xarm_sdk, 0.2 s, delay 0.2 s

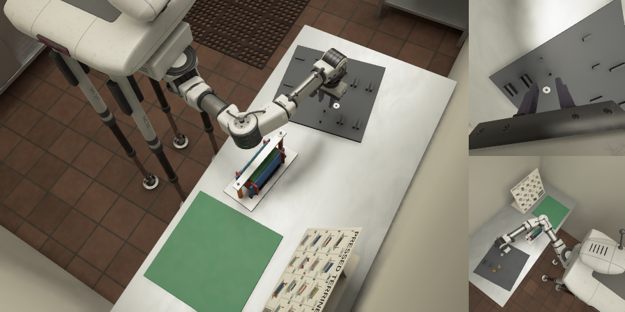R 693 226 105, 0 -1 -100, -99 12 0, 33. Base. Camera 964 -615 1416, -30 33 -89, 85 53 -9
arm.set_servo_cartesian([693.4, 226.1, 105.5, -179.9, -0.6, -97.1])
arm.set_gripper_position(253)
base.move(0.0, 0.0, 0.0)

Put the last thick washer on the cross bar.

arm.set_servo_cartesian([713.8, 281.9, 64.5, -179.6, -0.3, -97.1])
base.move(-0.1, 0.0, 0.0)
